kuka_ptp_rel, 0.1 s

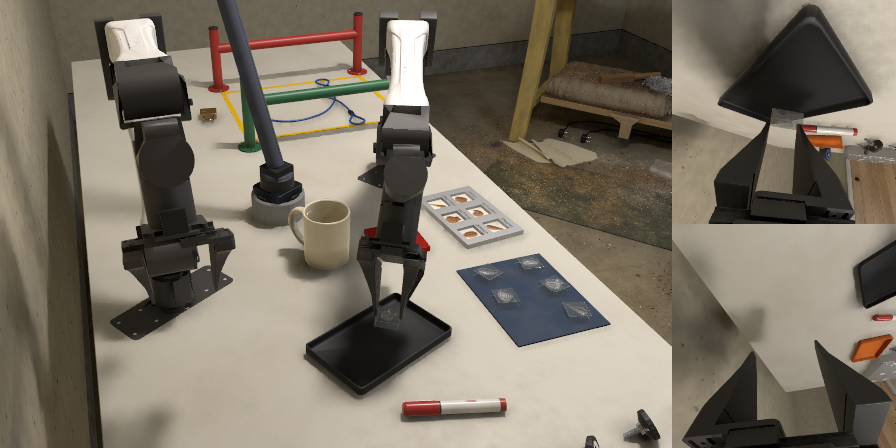R joints -31 -28 117 69 89 1, 227 -395 961, 34 -19 -92, 52 85 2, 75. L joints 54 37 78 25 84 -8, 374 -153 855, 29 -59 -76, 90 44 1, 34. Camera 846 -825 1514, -55 64 -53, 76 65 0

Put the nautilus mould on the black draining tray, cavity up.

L: PTP_REL {A1 0.01, A2 0.15, A3 -0.24, A4 0.20, A5 -0.02, A6 -0.05}
L: GRIP(31.0)
